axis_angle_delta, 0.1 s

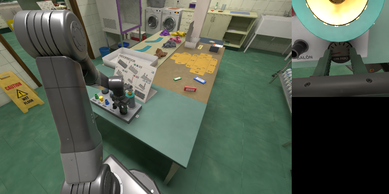R 303 -358 85, 0 0 -100, -99 -12 0, 35. Base. Head -52 45. Camera -121 -62 697, 44 -56 -71, -79 -62 0

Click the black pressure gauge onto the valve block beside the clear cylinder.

position: -0.1 0.1 -1.9; rotation: 0.79 0.55 -0.28 0.3
base: 0.0 0.0 0.0
